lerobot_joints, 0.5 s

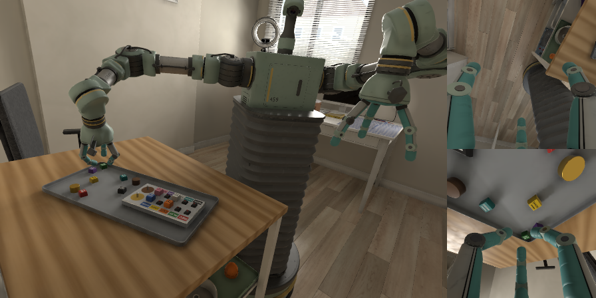R joints 73 96 -91 90 -130 112 -109, 212 -653 69, -36 -4 -93, -35 -92 18, 36, tips 0 -26 146, 23 13 146, -22 13 146. L joints 105 13 -90 78 -116 119 -64, 535 28 275, 0 0 -100, 0 -100 0, 142, tips 0 82 147, 71 -41 147, -71 -41 147. Torso joints 335. Base. Camera 986 -390 419, -92 17 -35, 15 98 10
{"right_j1.pos": 72.5, "right_j2.pos": 95.5, "right_j3.pos": -91.4, "right_j4.pos": 89.8, "right_j5.pos": -129.5, "right_j6.pos": 112.2, "right_j7.pos": -109.4, "right_grip.pos": 25, "right_thumb_x.pos": 0.0, "right_thumb_y.pos": -26.3, "right_thumb_z.pos": 146.4, "right_index_x.pos": 22.8, "right_index_y.pos": 12.9, "right_index_z.pos": 146.1, "right_middle_x.pos": -22.3, "right_middle_y.pos": 12.7, "right_middle_z.pos": 146.3, "left_j1.pos": 105.3, "left_j2.pos": 12.9, "left_j3.pos": -90.1, "left_j4.pos": 77.6, "left_j5.pos": -116.2, "left_j6.pos": 118.5, "left_j7.pos": -64.5, "left_grip.pos": 100, "left_thumb_x.pos": 0.0, "left_thumb_y.pos": 82.0, "left_thumb_z.pos": 146.6, "left_index_x.pos": 71.1, "left_index_y.pos": -41.0, "left_index_z.pos": 146.5, "left_middle_x.pos": -71.1, "left_middle_y.pos": -41.1, "left_middle_z.pos": 146.5, "t1.pos": 335.5, "forward.pos": 0.0, "left.pos": 0.0, "turn_left.pos": 0.0}

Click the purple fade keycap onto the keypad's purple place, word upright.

{"right_j1.pos": 68.1, "right_j2.pos": 95.4, "right_j3.pos": -93.8, "right_j4.pos": 83.3, "right_j5.pos": -130.3, "right_j6.pos": 106.2, "right_j7.pos": -119.4, "right_grip.pos": 25, "right_thumb_x.pos": 0.0, "right_thumb_y.pos": -26.4, "right_thumb_z.pos": 146.4, "right_index_x.pos": 22.9, "right_index_y.pos": 13.1, "right_index_z.pos": 146.1, "right_middle_x.pos": -21.6, "right_middle_y.pos": 12.6, "right_middle_z.pos": 146.2, "left_j1.pos": 105.3, "left_j2.pos": 13.0, "left_j3.pos": -90.2, "left_j4.pos": 77.6, "left_j5.pos": -116.2, "left_j6.pos": 118.5, "left_j7.pos": -64.5, "left_grip.pos": 100, "left_thumb_x.pos": 0.0, "left_thumb_y.pos": 82.0, "left_thumb_z.pos": 146.6, "left_index_x.pos": 71.1, "left_index_y.pos": -41.0, "left_index_z.pos": 146.5, "left_middle_x.pos": -71.1, "left_middle_y.pos": -41.1, "left_middle_z.pos": 146.5, "t1.pos": 335.5, "forward.pos": 0.0, "left.pos": 0.0, "turn_left.pos": 0.0}
